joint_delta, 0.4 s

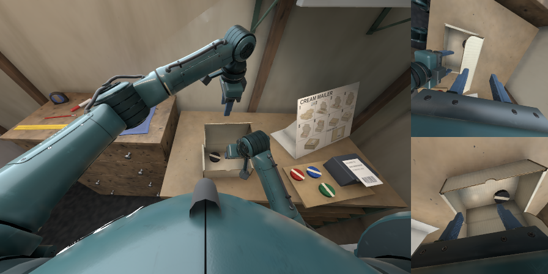R joints 9 5 -21 118 1 -101 19, 433 -132 114, 41 4 -91, -7 100 1, 76. L joints 83 -6 -68 64 64 -104 -21, 523 -74 300, 16 3 -99, 98 9 16, 48. Torso joints 480. Base. Head 0 49. Camera 107 0 605, 66 0 -75, 0 -100 0

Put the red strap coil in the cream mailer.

R408605684577621515447500 L500500500500500500500500 B500500500
